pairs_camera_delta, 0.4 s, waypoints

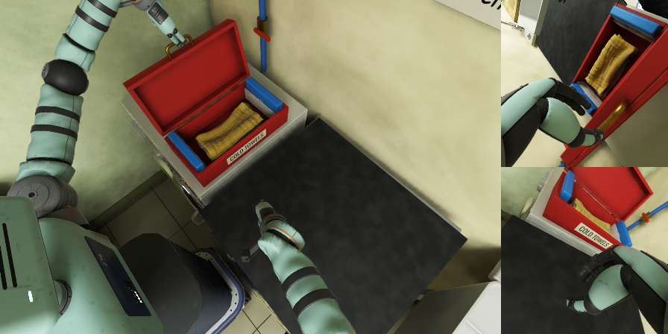R 37 146 707, 7 43 90, -23 -87 44, 30, tips 13 18 105, 18 60 105, 3 61 105. L -226 -382 752, 5 -6 100, -73 -69 -1, 34, tips 13 -16 105, 18 -63 105, 4 -63 105. Base. Camera 1693, -7 -43 -90

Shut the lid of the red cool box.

R: position x=+0 y=-2 z=+1 rotation rx=+0.0 ry=-0.4 rz=-0.4 grip=-1 thumb thumb_x=+0 thumb_y=-1 thumb_z=+0 index index_x=+0 index_y=+1 index_z=+1 middle middle_x=+0 middle_y=+0 middle_z=+0 | L: position x=+0 y=+1 z=+2 grip=-7 thumb thumb_x=+0 thumb_y=-6 thumb_z=+0 index index_x=+0 index_y=+4 index_z=+0 middle middle_x=+0 middle_y=+5 middle_z=+0 | base forward=+0 left=+1 turn_left=+0.0
